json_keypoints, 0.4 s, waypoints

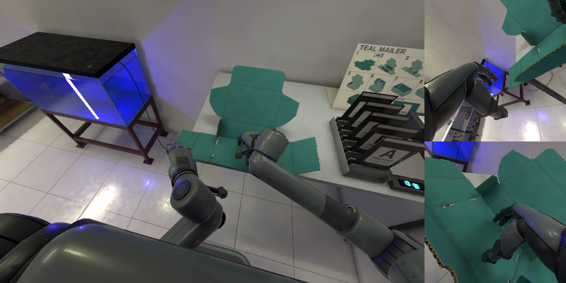R 515 -26 815, 2 0 -100, 93 36 2, 80, tips 17 -2 124, 28 95 125, 6 95 125, -17 95 121. L 359 185 891, 19 43 -88, -88 -32 -35, 70, tips 17 -4 124, 27 -90 125, 6 -90 125, -17 -91 121. Base. Camera 123 18 1369, 59 14 -79, 23 -97 0
{"right": {"points": [513.0, -26.0, 934.7, 468.7, -43.8, 813.8, 561.9, -8.0, 815.6], "thumb": [16.5, -1.5, 123.5], "index": [27.9, 94.6, 124.9], "middle": [5.6, 95.0, 124.5], "ring": [-16.9, 95.1, 121.3]}, "left": {"points": [336.2, 133.3, 997.3, 319.7, 170.6, 875.8, 399.0, 199.2, 907.1], "thumb": [16.8, -3.5, 124.0], "index": [27.5, -89.9, 124.9], "middle": [5.6, -90.1, 124.7], "ring": [-16.5, -90.6, 121.2]}, "base": [0.0, 0.0, 0.000]}

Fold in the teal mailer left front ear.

{"right": {"points": [512.5, -26.5, 915.3, 468.5, -44.1, 794.1, 562.2, -8.3, 796.4], "thumb": [16.6, -1.5, 123.5], "index": [28.0, 94.7, 124.9], "middle": [5.6, 95.2, 124.5], "ring": [-16.7, 95.3, 121.3]}, "left": {"points": [316.8, 150.6, 954.6, 314.9, 164.1, 827.1, 394.5, 190.0, 860.6], "thumb": [16.9, -2.9, 124.0], "index": [27.7, -89.1, 125.0], "middle": [5.6, -89.7, 124.7], "ring": [-16.8, -90.9, 121.2]}}
